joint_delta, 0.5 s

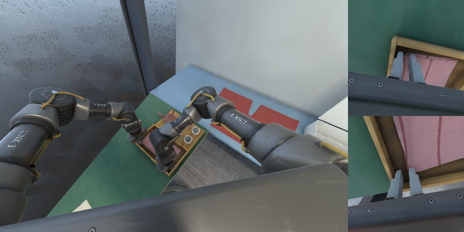R joints 72 -6 -120 105 -68 -24 -18, 303 -7 29, 0 0 -100, 64 -77 0, 14. L joints 81 15 -123 89 -54 -8 24, 486 147 29, 0 0 -100, 64 -77 0, 14. Torso joints 825. Base. Camera 124 -12 733, 60 -10 -79, -16 -99 0

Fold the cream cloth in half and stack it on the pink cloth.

R608506551516490606373521 L578585528597450524627521 B500500500
